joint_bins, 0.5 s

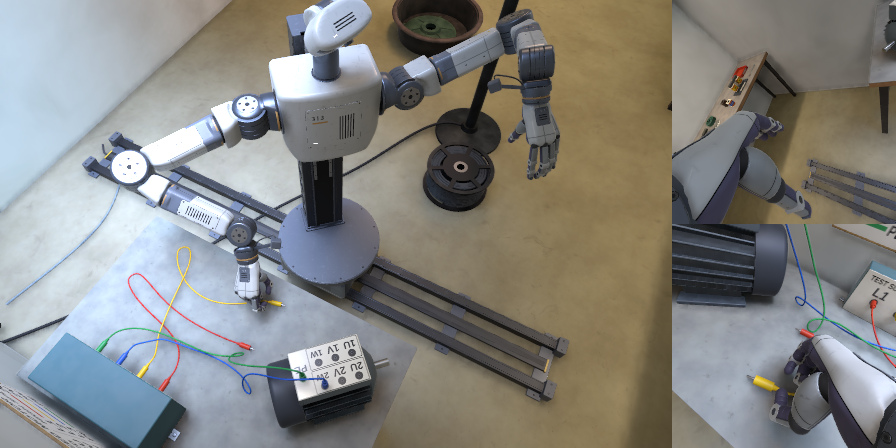R joints 84 76 -111 129 -153 56 -67, 482 -289 27, 17 31 -93, 88 -48 0, 11, tips 17 28 106, 17 65 108, 7 44 74, -10 41 66, -22 39 60. L joints 13 109 20 111 105 -79 27, 429 401 388, 0 0 -100, -100 0 0, 96, tips 15 12 123, 21 -106 124, 4 -106 125, -13 -107 122, -28 -104 102. Torso joints 632. Base. Camera 1047 -225 1289, -51 13 -85, 25 97 -1

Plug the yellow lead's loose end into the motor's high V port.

125 110 117 119 113 128 148 31 128 128 128 128 128 128 128 128 128 128 128 128 128 128 128 128 129 128 128 129 128 128 255 128 128 128 128 128 128 128 128 128 128 128 128 128 128 128 127 128 128 128
